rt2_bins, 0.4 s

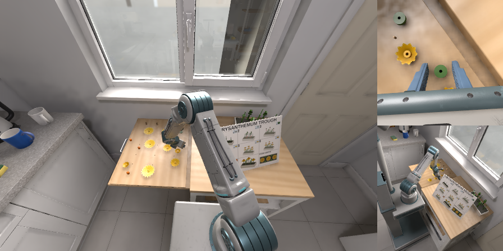R 569 237 -5, 41 -24 -88, -50 -87 0, 42. Base. Head 3 46. Camera 4 154 768, 70 3 -72, 5 -100 0

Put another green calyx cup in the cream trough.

0 128 128 128 128 128 128 255 128 128 128 128 128
